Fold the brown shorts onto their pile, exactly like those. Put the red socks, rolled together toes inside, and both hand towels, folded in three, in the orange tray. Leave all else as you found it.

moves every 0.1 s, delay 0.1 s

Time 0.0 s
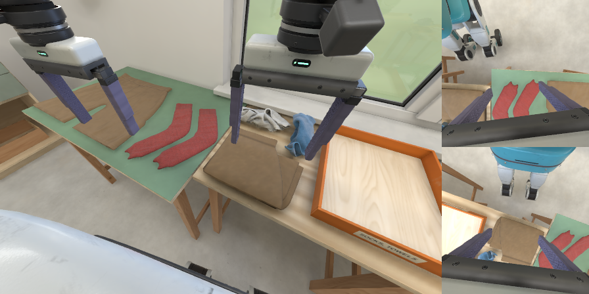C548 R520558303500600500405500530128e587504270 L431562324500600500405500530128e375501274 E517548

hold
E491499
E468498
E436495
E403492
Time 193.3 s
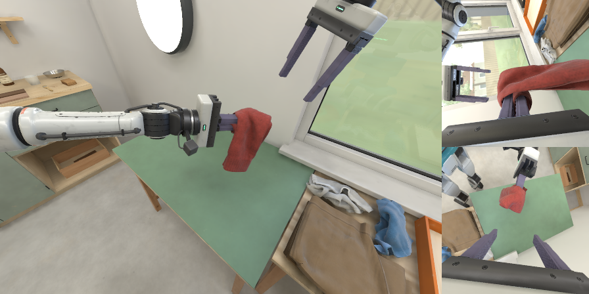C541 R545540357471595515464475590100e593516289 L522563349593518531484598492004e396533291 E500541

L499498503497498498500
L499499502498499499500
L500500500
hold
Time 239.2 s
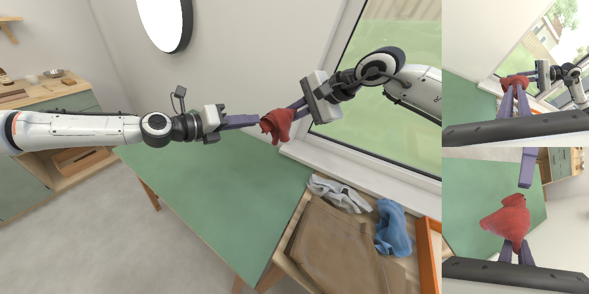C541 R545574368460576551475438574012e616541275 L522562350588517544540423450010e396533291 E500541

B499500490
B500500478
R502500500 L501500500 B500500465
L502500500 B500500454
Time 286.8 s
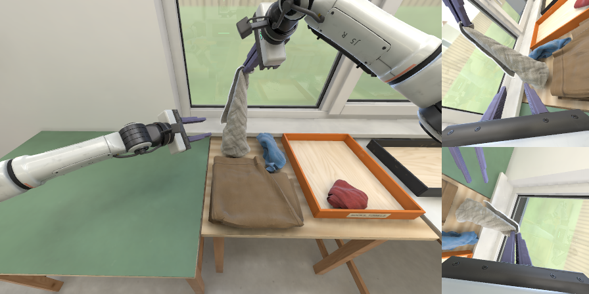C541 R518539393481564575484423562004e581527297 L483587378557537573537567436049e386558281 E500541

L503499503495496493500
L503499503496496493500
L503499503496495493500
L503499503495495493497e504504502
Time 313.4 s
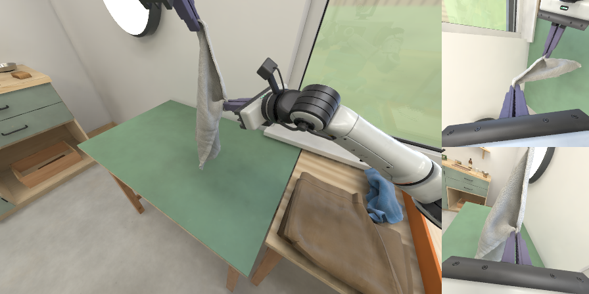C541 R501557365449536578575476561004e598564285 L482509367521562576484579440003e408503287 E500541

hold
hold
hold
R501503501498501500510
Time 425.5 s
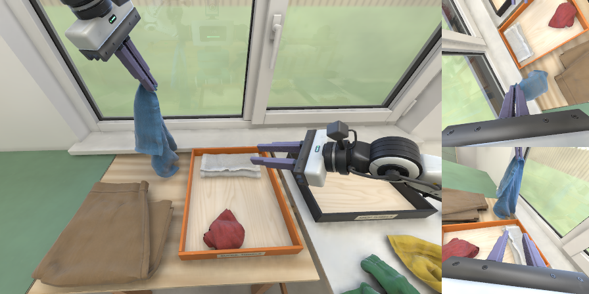C541 R522581334430547554549477584039e628554252 L450538358517589542468545417004e392516284 E500541

L500480501504503499500
L500486501503502499500
L500493500
L500498500
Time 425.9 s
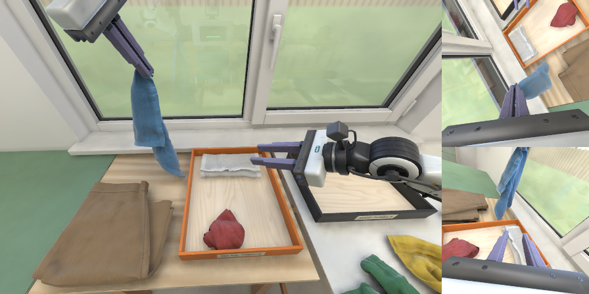C541 R522581334430547554550477584039e628554252 L450532358519587545466549420004e392514284 E500541

hold
hold
hold
hold
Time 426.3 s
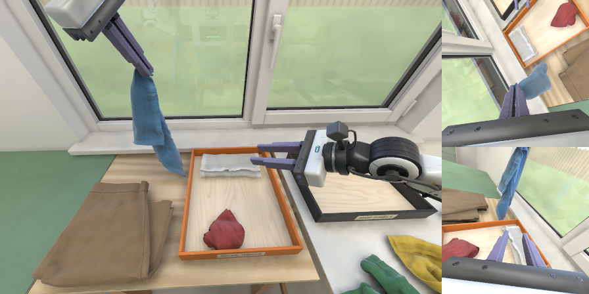C541 R522581334430547554550477584039e628554252 L450532358519587545466549420004e392514284 E500541

hold
hold
hold
hold
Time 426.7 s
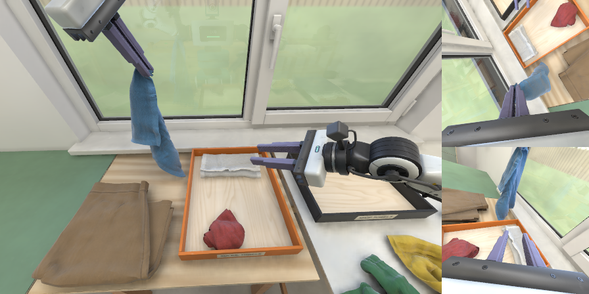C541 R522581334430547554550477584039e628554252 L450532358519587545466549420004e392514284 E500541

hold
hold
hold
hold
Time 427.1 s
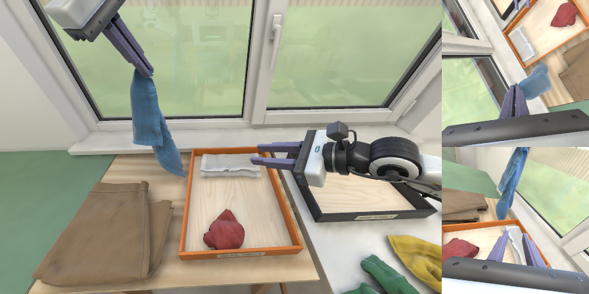C541 R522581334430547554550477584039e628554252 L450532358519587545466549420004e392514284 E500541

hold
hold
hold
hold
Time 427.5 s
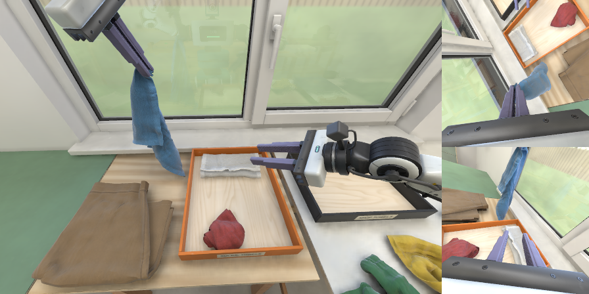C541 R522581334430547554550477584039e628554252 L450532358519587545466549420004e392514284 E500541

hold
hold
hold
hold
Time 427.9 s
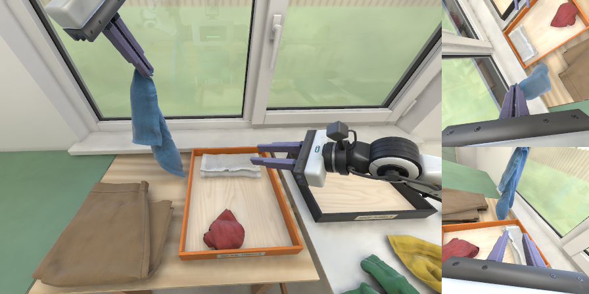C541 R522581334430547554550477584039e628554252 L450532358519587545466549420004e392514284 E500541

hold
hold
hold
hold
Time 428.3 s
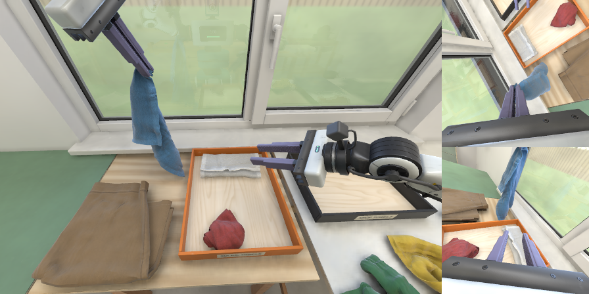C541 R522581334430547554550477584039e628554252 L450532358519587545466549420004e392514284 E500541

hold
hold
hold
hold
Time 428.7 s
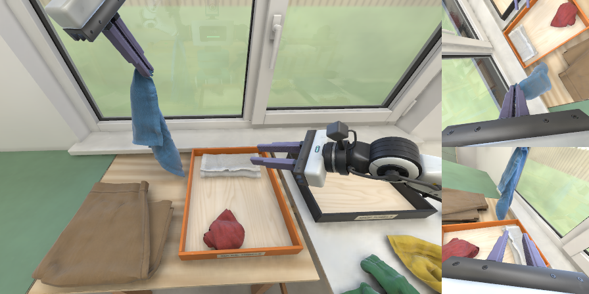C541 R522581334430547554550477584039e628554252 L450532358519587545466549420004e392514284 E500541

hold
hold
hold
hold
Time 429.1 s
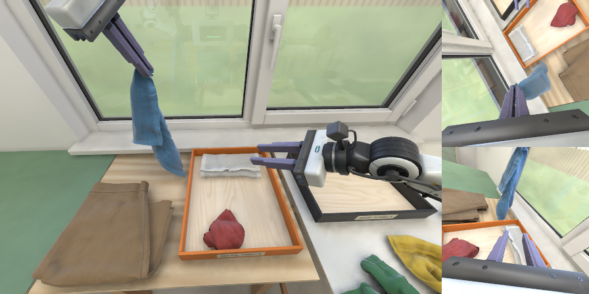C541 R522581334430547554550477584039e628554252 L450532358519587545466549420004e392514284 E500541

hold
hold
hold
R496500502499499501500
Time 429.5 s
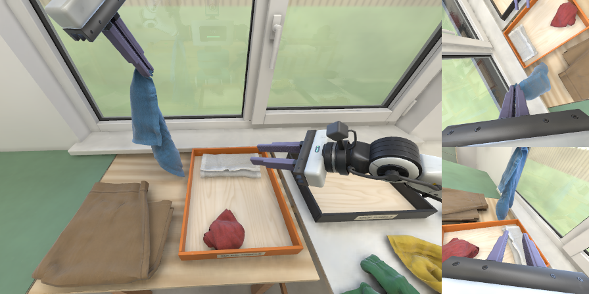C541 R522581334430547554550477584039e628554252 L450532358519587545466549420004e392514284 E500541

R492499504498498502500
R488499507497497502500
R484498509497496503500
R480498510496495504500
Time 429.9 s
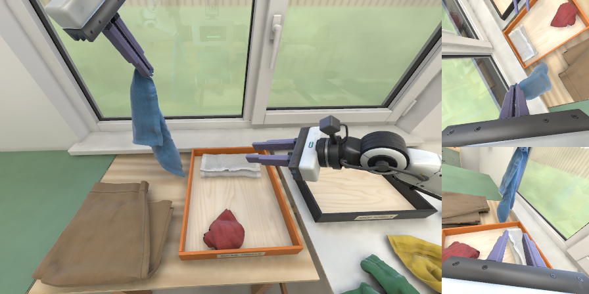C541 R517580337426546549546483587039e625557258 L450532358519587545466549420004e392514284 E500541

R477499511494495504500
R476499511494495504500
R475498510495494504500
R475498509495494504500
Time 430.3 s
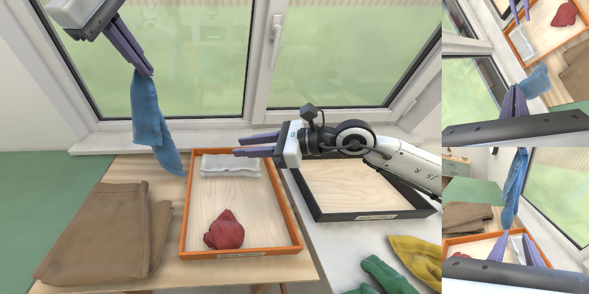C541 R507580342420546539540492591039e619560266 L450532358519587545466549420004e392514283 E500541

R475498509494495505500
R476498508494495505500
R476499508495494505500
R475499507495494505500
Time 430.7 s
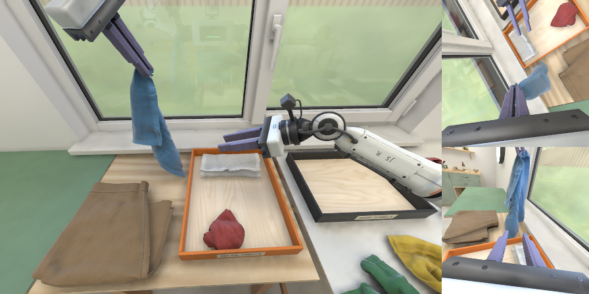C541 R496579345414543528532503595039e610565276 L450532358519587545466549420004e392514284 E500541

R475500506494495504497
R475499506494495504500
R475499505495494504500
R475500504495494505500
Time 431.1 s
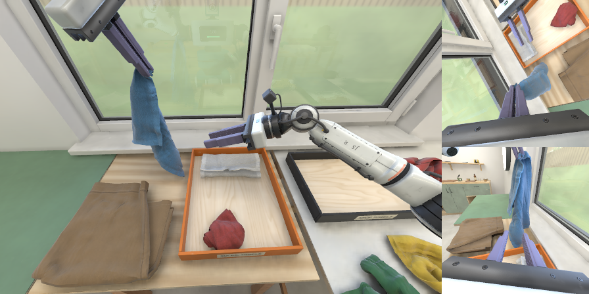C541 R484579348409538514521515597039e596569285 L450532358519587545466549420004e392514284 E500541

R475500504495495505500
R475500504494495504500
R474499503494495504500
R474500502495495504500
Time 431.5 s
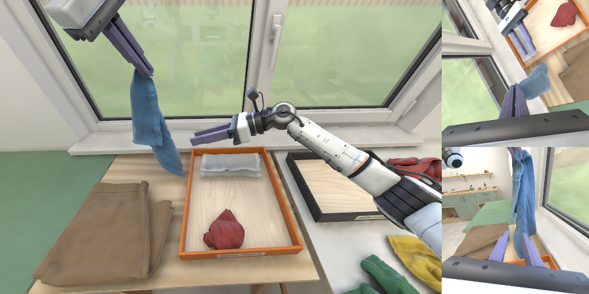C541 R474579350406533504513523596036e586570289 L450532358519587545466549420004e392514284 E500541

R475500502495495505500
R475500501494494505500
R475500500494494504497
R474500499496496503500
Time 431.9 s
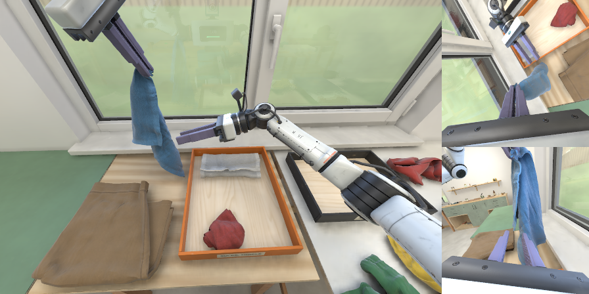C541 R462579350404526493502532595036e572571294 L450532358519587545466549420004e392514284 E500541

R474501499497497503500
R474503499
R475505498
R478506497
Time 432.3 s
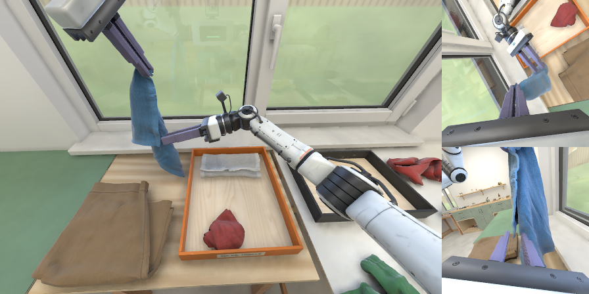C541 R449580350403522488496536593033e557570296 L450532358519587545466549420004e392514284 E500541

R481506497
R486505498
R490503499
R495501500
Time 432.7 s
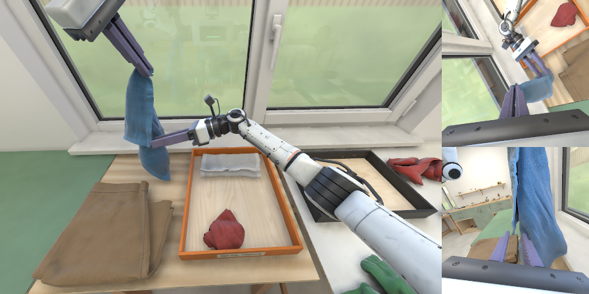C541 R443582349403522488497536593033e553570296 L450532358519587545466549420004e392514284 E500541

R498500500
hold
hold
hold
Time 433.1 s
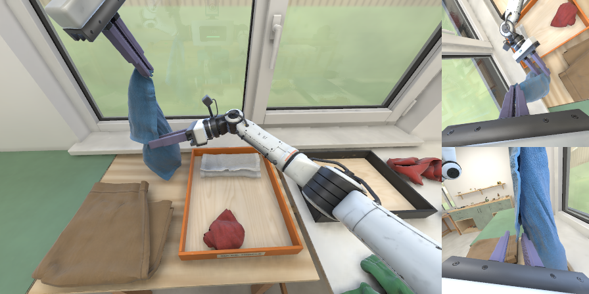C541 R442582349403522488497536593033e552570296 L450532358519587545466549420004e392514284 E500541

hold
hold
hold
hold
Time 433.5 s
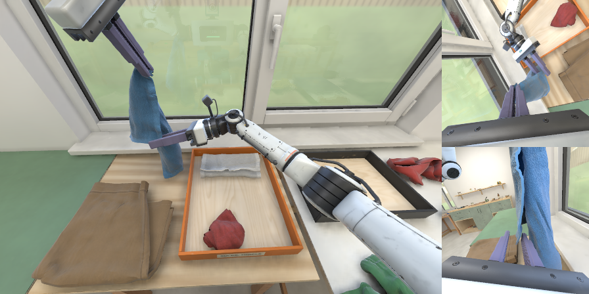C541 R442582349403522488497536593033e552570296 L450532358519587545466549420004e392514284 E500541

hold
hold
hold
hold
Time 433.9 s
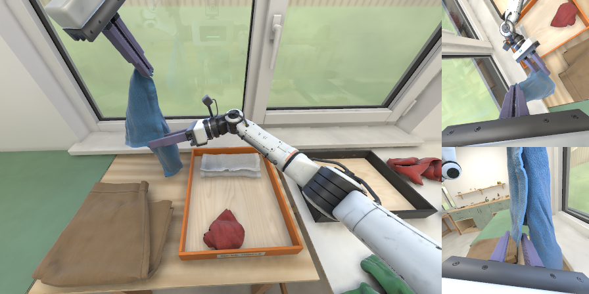C541 R442582349403522488497536593033e552570296 L450532358519587545466549420004e392514284 E500541

hold
hold
hold
hold
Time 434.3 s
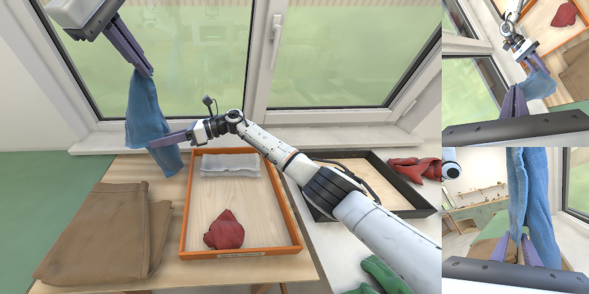C541 R442582349403522488497536593033e552570296 L450532358519587545466549420004e392514284 E500541

hold
hold
hold
hold
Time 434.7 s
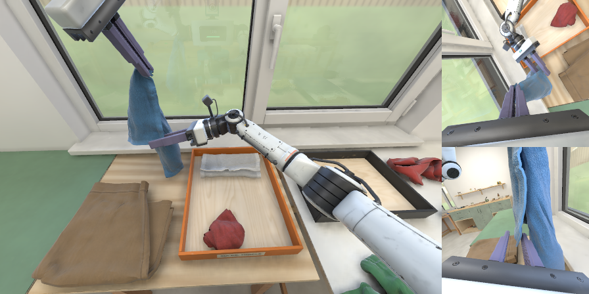C541 R442582349403522488497536593033e552570296 L450532358519587545466549420004e392514284 E500541

hold
hold
hold
hold
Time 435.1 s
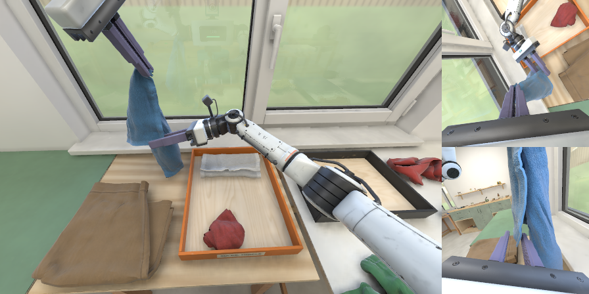C541 R442582349403522488497536593033e552570296 L450532358519587545466549420004e392514284 E500541

hold
hold
hold
hold
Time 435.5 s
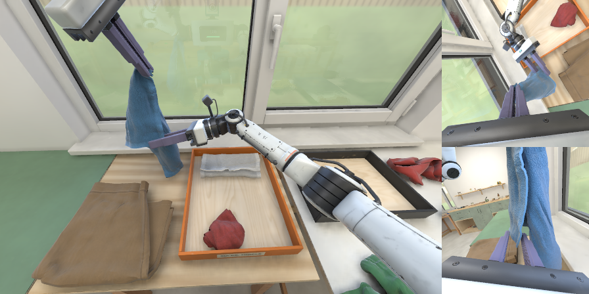C541 R442582349403522488497536593033e552570296 L450532358519587545466549420004e392514284 E500541

hold
hold
hold
hold
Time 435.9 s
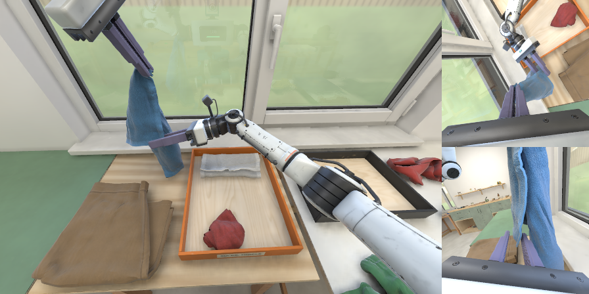C541 R442582349403522488497536593033e552570296 L450532358519587545466549420004e392514284 E500541

hold
hold
hold
hold
